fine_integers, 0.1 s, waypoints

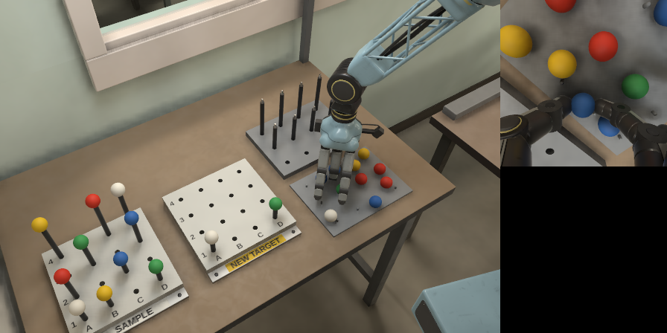R 635 173 831, -7 2 -100, -88 46 7, 24, tips 0 -26 175, 30 113 166, 0 22 176, -30 110 169. Base. Camera -72 576 1762, 63 -15 -76, -25 -97 -2
63500,17307,83059,16020,-26474,-842,2412,0,-2577,17465,3034,11337,16598,0,2165,17611,-3034,11014,16883,0,0,0

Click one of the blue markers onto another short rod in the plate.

63496,17316,83338,15937,-26605,-909,945,0,-1284,17066,3034,10295,17275,0,330,16972,-3034,10420,17309,-61,0,-2
